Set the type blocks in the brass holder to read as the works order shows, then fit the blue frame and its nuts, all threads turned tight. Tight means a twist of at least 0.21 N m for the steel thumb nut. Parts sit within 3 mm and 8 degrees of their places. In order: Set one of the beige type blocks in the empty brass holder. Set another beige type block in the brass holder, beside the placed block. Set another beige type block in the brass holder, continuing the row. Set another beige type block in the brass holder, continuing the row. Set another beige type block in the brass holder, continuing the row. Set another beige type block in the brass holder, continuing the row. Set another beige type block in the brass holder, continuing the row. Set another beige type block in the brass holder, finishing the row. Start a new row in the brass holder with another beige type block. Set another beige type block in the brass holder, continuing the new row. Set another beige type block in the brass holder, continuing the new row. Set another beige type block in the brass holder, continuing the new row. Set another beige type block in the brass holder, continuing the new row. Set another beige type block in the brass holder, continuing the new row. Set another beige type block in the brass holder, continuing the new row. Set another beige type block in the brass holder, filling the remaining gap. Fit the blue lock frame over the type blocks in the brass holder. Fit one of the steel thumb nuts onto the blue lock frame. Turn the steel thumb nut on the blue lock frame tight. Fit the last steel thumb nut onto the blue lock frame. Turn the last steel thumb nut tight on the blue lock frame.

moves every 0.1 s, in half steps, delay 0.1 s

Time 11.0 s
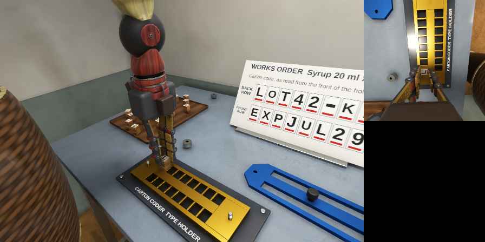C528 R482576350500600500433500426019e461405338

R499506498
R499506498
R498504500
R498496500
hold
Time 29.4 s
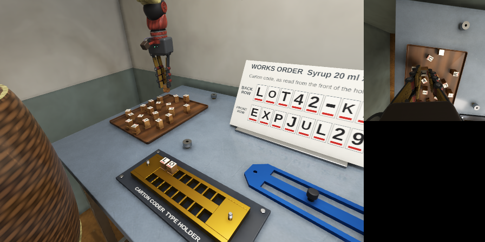C528 R476564454501600501581500441019e441422385

R519498367498556500500
R517498366498556500500
R516496368498556500500
R516496368498556500500
R516498368498556501500
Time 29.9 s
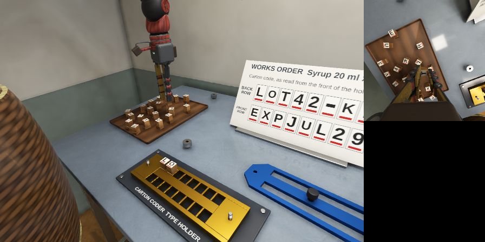C528 R481564418500600501539501408019e446409368

R517498366498556501500
R519496367498556500500
R516496368498558500500
R516498368498558500500
R516498368498556500500
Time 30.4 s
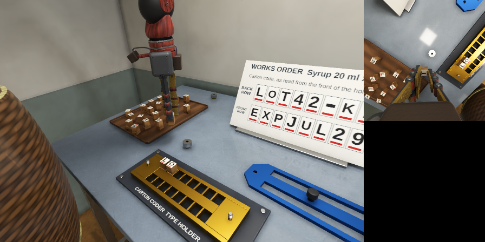C528 R486564382500600501487501401019e452401350

R515498372496554499500
R515500380496550499500
R512504394498544500500
R510514422498534500500
R505524450498522500500
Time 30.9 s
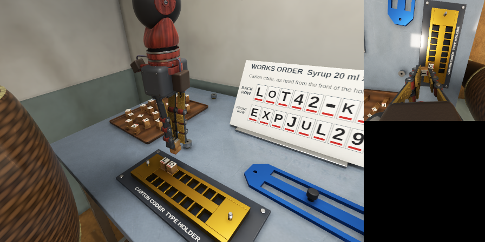C528 R490565349500600501441501419019e458398331

R503530476498512500500
R502530492
R499524498
R499514498
R497504497
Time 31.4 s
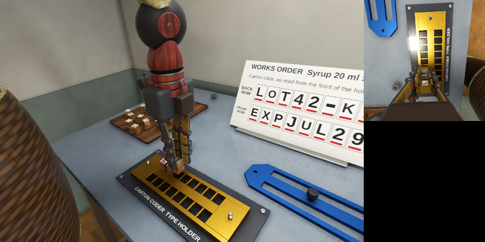C528 R491573342500600500433500426019e464404330

hold
hold
hold
R500498500
hold
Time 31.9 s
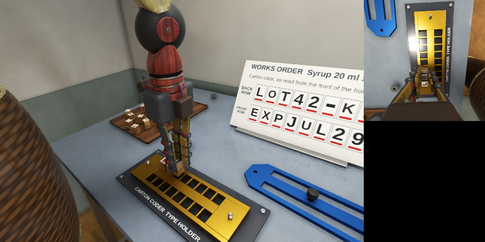C528 R491574342500600500433500426019e464404330

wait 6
R496496499
hold
hold
R496498499
hold
hold
R498498500
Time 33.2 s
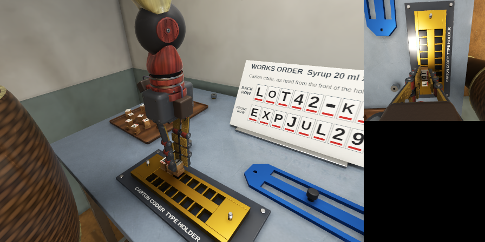C528 R491574342500600500433500426019e464404330

R496502499
R496504499
R497506497
R499506498
R498508500
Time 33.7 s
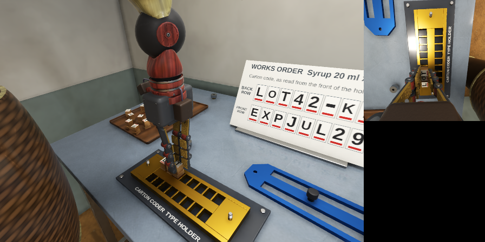C528 R490576342500600500433500426019e465406330

R498508500
R496508499
R497506497
R497506497
hold
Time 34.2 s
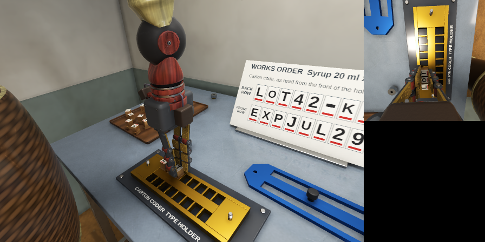C528 R491579342500600500433500426019e466408331

hold
R498498500500500500511
R498496500
hold
hold
hold
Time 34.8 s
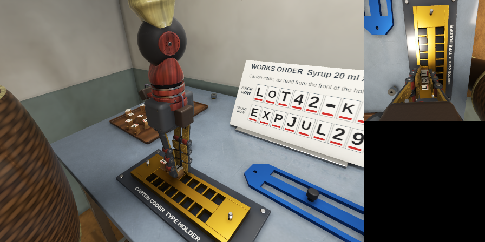C528 R491579342500600500433500426019e467408331

R496494499
R496486499
R498474501
R495460513500498500500
R489452528500494500500
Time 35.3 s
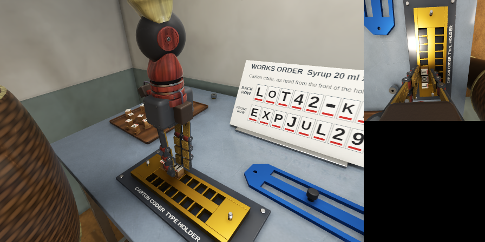C528 R491576343500600500433500426030e465406331

R485456556500488500500
R479470583500484500500
R473484607500480500500
R470494620500478500500
R469498626500476500500
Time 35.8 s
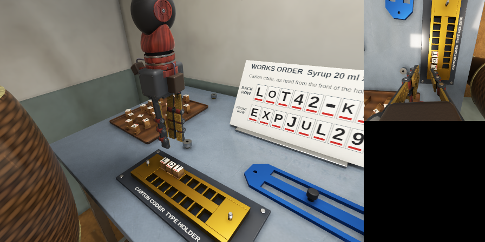C528 R486567361500600500442500419030e456400340

R468498628502476500500
R466498628502476500500
R466498628502476500500
R468498628504476501500
R468496630504476501500
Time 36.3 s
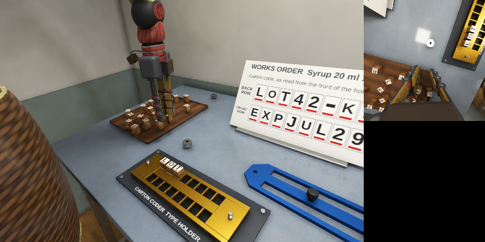C528 R478568396501600499461499408030e447405360

R468498630501474502500
R468498628501476502500
R472498621504478501500
R473498609504478501500
R478502585502482500500
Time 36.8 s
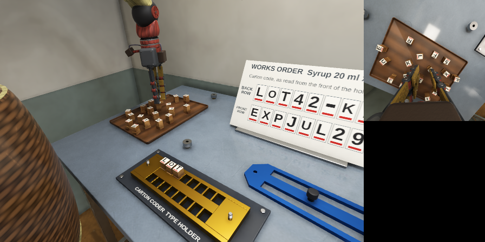C528 R470568431500600499483499401030e440413376

R486506560502488500500
R493514531
R497518512502498500500
R500516500
R500510498
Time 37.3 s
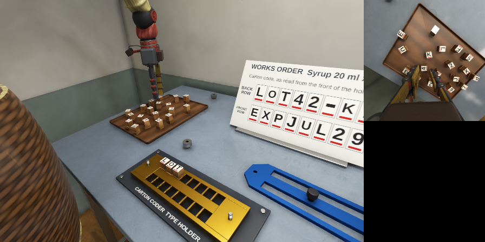C528 R466571445500600499493499400030e438421384

hold
hold
hold
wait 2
R503498497
hold
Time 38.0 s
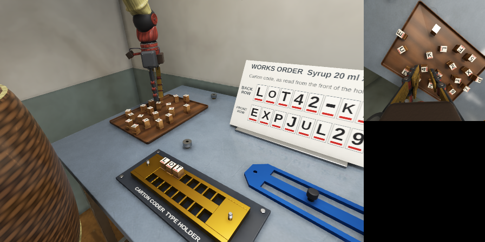C528 R467573445500600500493500400030e438422385

hold
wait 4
R500498498
R502504499
R504514499
R503522497502498500500
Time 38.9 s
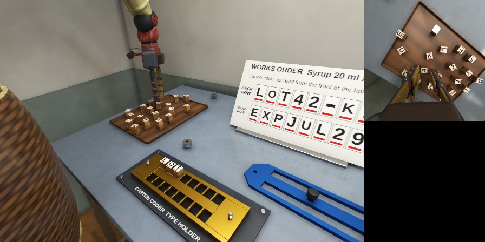C528 R467573445500600500493500400030e438423385

R501522496
R500518498500500498486
R500510498
R499504498500500500481
hold
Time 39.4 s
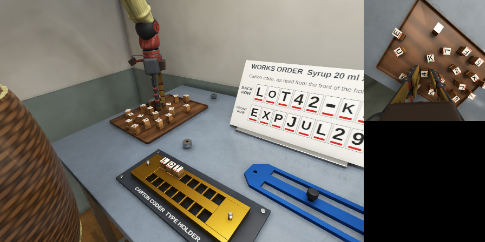C528 R468579445500600500493500400030e439427386

hold
hold
hold
hold
hold
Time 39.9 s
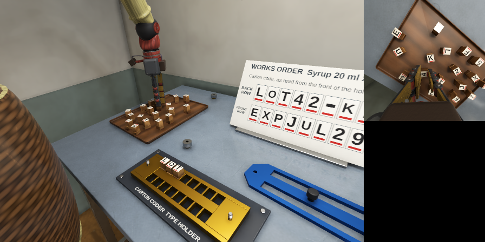C528 R468579445500600500494500400019e439427386

R499492498
R499482498
R500464498
R501450494
R504442482500504500500
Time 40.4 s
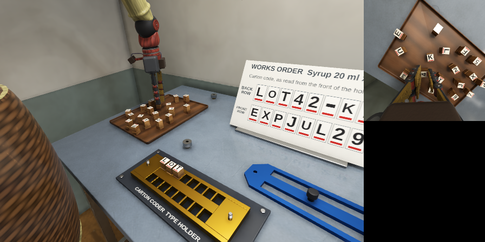C528 R468577445500600500494500400019e439424385

R508444467500506500500
R514458440500510500500
R522474413500516502500
R530488390500520502500
R535494377498522500500
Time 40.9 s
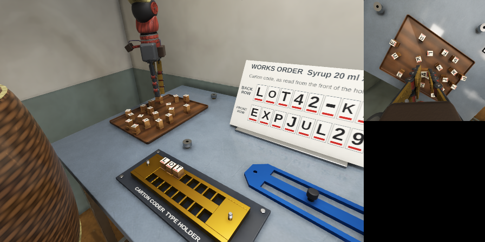C528 R471564433500600501485501401019e439412376

R534498370498522500500
R532498370498522500500
R532498370498522500500
R532498370498522500500
R532498372498524500500
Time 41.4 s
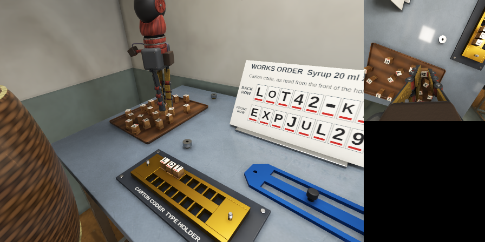C528 R480564399500600501465501406019e447403358

R532498372498524500500
R534498372498522500500
R532498370496522499500
R532498372496522499500
R530498380498522500500
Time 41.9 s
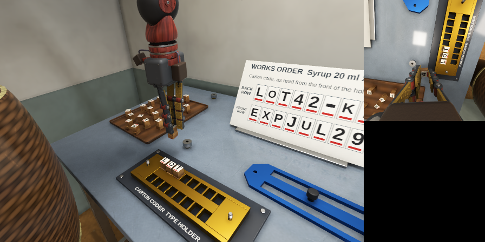C528 R489564364500600501446501416019e455399339

R524506397498518500500
R519514418496514499500e533510463
R512524447496510499500e535518483
R508528475
R502530490
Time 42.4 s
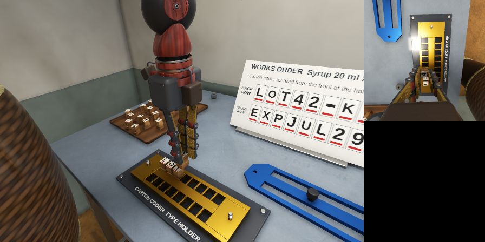C528 R495567339500600501433500425019e463400326

R500524498500500498500
R497516497
R497506497
hold
hold
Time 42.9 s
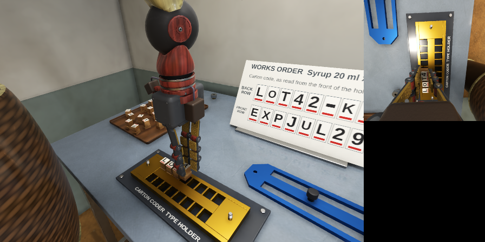C528 R496574338500600500433500426019e467405326

hold
hold
hold
R496498499
hold
hold
hold
R498496500
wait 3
R496498499
R497500497
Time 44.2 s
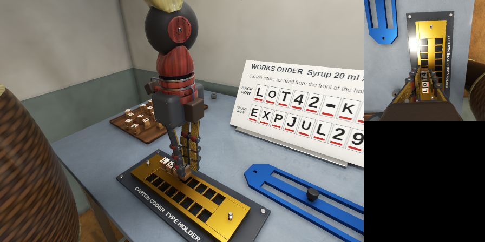C528 R496574338500600500433500426019e467405327

R497504497
R499506498
R498506500
R498506500
R498506500
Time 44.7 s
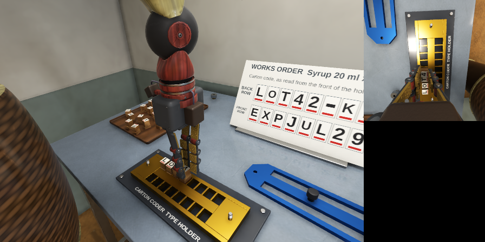C528 R496576338500600500433500426019e468406327

R498506500
R498506500
R499508498
R499506498
hold
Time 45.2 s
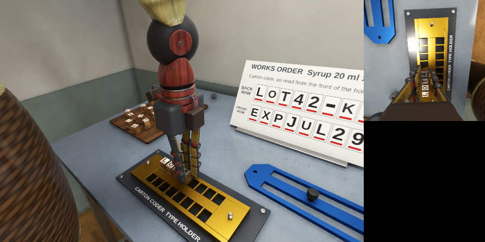C528 R496579338500600500433500426019e470408328

R498496500
hold
hold
hold
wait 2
R496496499500500500511
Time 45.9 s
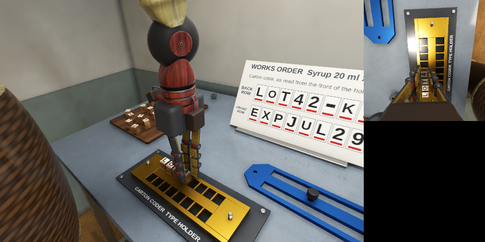C528 R496579338500600500433500426019e470409328

R496494499
hold
hold
hold
R499494498
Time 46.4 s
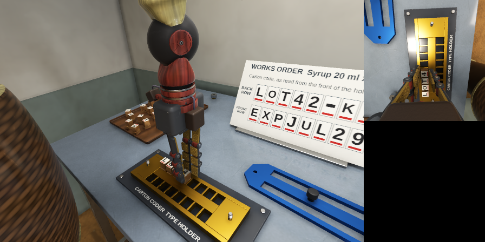C528 R496578338500600500433500426029e469408328

R498486500
R495474503
R491460514500502498500
R486452532500504498500
R476460560500508500500
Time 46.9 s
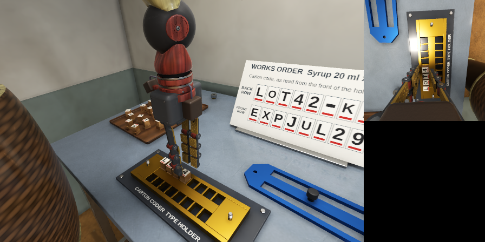C528 R495573339500600500433500426030e466404328

R468472585500510502500
R461486606500512502500
R458494620500514500500
R455498623502516500500
R453498623502516500500
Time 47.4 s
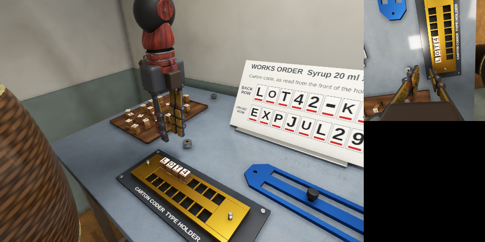C528 R487567364501600499426500433030e456400342

R453496623502514500500
R453496625502514500500
R453498625502516500500
R455500623504516501500
R459498614504514501500
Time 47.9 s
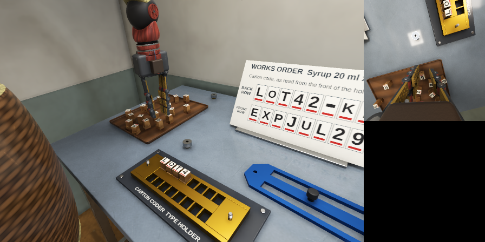C528 R474567401501600499416500446030e445404361

R463498596502512500500
R474504570502508500500
R482512543503506503500
R493518521
R499518506
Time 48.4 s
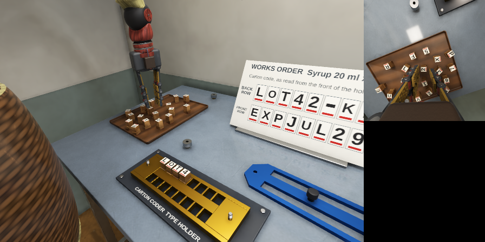C528 R466570421500600499412500453030e439410373

R500514500
R500506498
hold
hold
hold
hold
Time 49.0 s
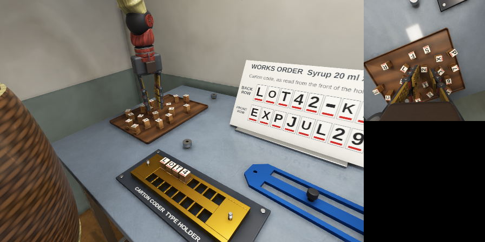C528 R466573422500600500412500453030e440413375

hold
hold
R500496498
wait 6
R499500498
R499506498
R499514496500502498500
R501522496
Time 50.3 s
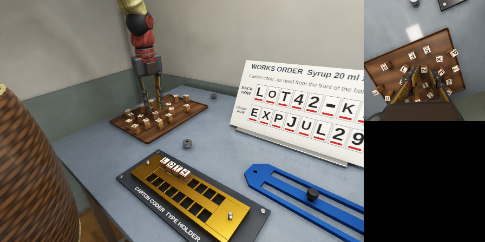C528 R466574422500600500412500453030e440413375

R499524498
R499520498500500500486
R499512498500500500500
R499504498500500500481
hold
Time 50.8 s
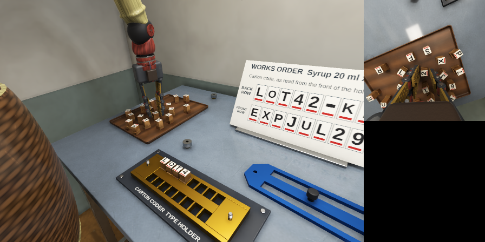C528 R466580422500600500411500454030e441418377

R500498498
hold
hold
hold
R499496498
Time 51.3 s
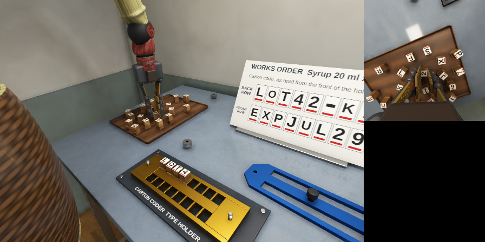C528 R466580422500600500411500454019e441418377

R499492498
R499482498
R500464498
R501448496
R504442484500498500500
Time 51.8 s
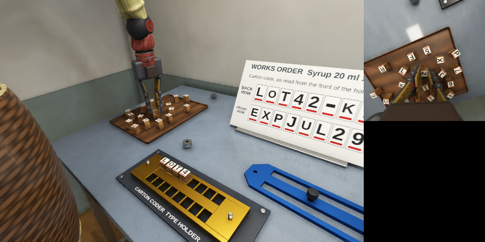C528 R467575422501600500411501454019e441415376

R510444467500496502500
R522458441500494502500
R532474415498492500500
R539490392498488500500
R546496383500486500500
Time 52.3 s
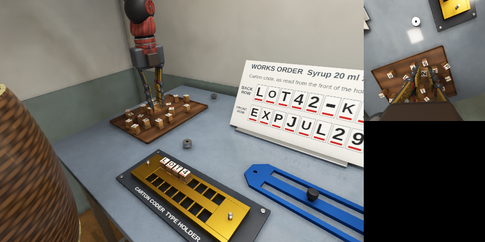C528 R472564407500600501414501449019e441404365

R547498377500486500500
R548496374498486500500
R547496375498486500500
R545498375498484500500
R545498375497484497500
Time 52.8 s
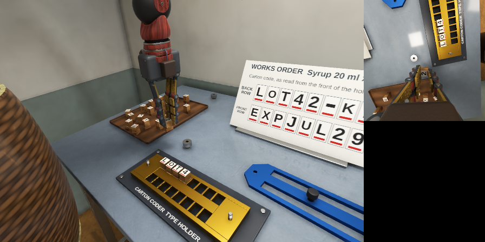C528 R485564373499600501422500438019e452399347

R545498375497486497500
R542498380498486500500
R538502388498488500500
R533510409499490498500
R524518434496492499500
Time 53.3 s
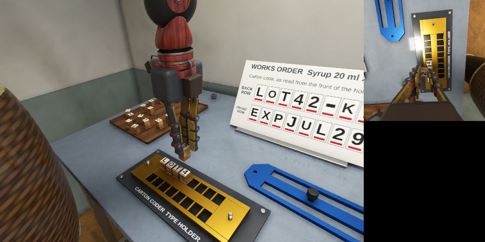C528 R497565341500600501430501428019e461398328

R513526462496494499500
R506530483
R501528494
R499520498
R498510500
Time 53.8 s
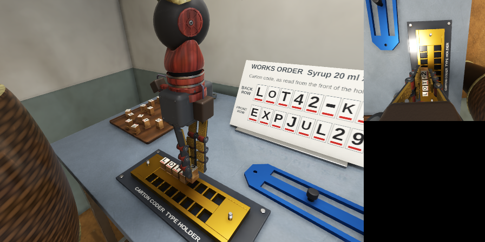C528 R500572334500600500433500426019e467404324

R497504497
hold
hold
hold
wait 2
R496496501
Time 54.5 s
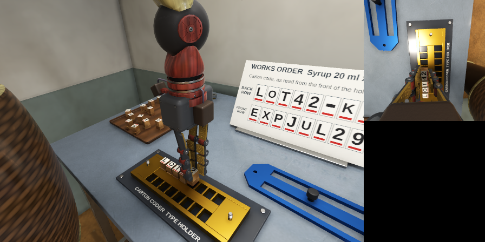C528 R500574334500600500433500426019e469405324

hold
hold
hold
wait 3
R499498498
R497502497
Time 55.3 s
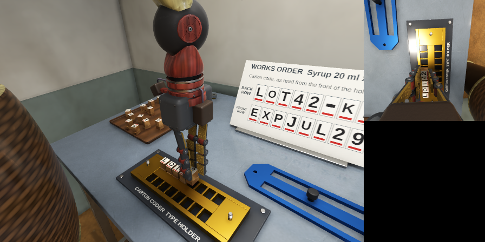C528 R499574334500600500433500426019e468405324

R497506497
R498506500
R498506500
R498506500
R498508500
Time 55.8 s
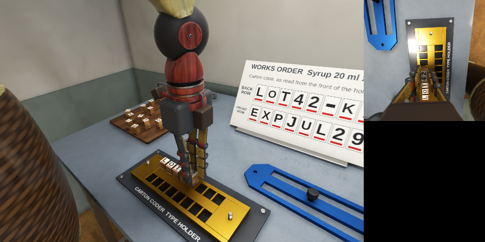C528 R499576334500600500433500426019e470407324

R498508500
R499506498
R499506498
R496504499
R496500499
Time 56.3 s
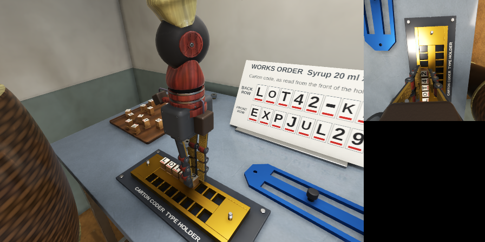C528 R499579334500600500433500426019e471409325

hold
hold
R496498499500500500511
hold
hold
hold
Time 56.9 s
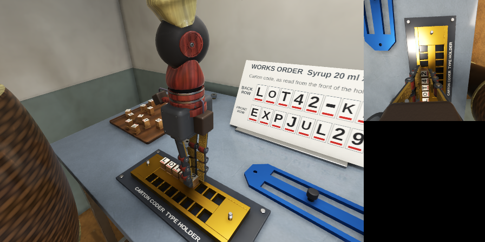C528 R499579334500600500433500426019e471409325

hold
R499494498
R498484500
R496472501
R489460512500498498500
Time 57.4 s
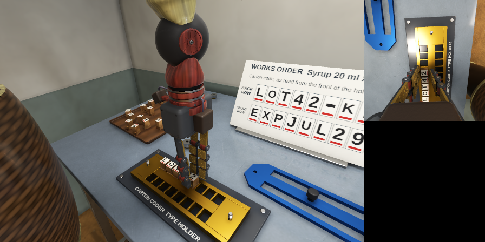C528 R499577334500600500433500426030e471408325

R480452526500494498500
R463456551500490500500
R450468575500486502500
R438484592500482502500
R430494605502480500500
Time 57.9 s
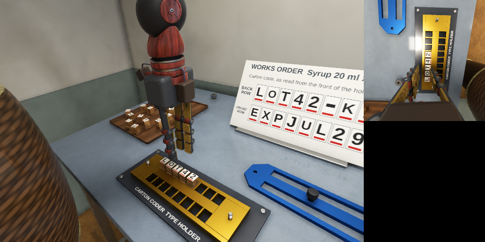C528 R491567348501600499439500420030e461400331

R426500608502478500500
R425498610502478500500
R425498610501478502500
R425498610501478502500
R425498610501478502500
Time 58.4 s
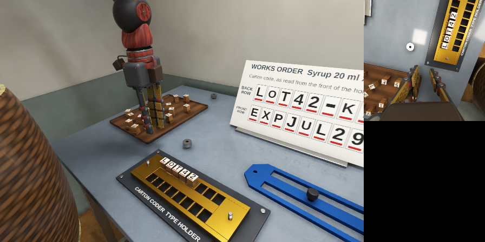C528 R472567378501600499457499410030e447400350

R425498610504478501500
R427498612504480501500
R425498610501480502500
R427498610501478502500
R430498609503478503500
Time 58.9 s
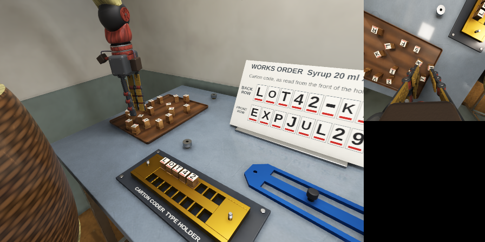C528 R454567405501600499474499404030e433403367

R437500596501482502500
R446500582501484502500
R462508557501488502500
R480514534504494501500
R491518512
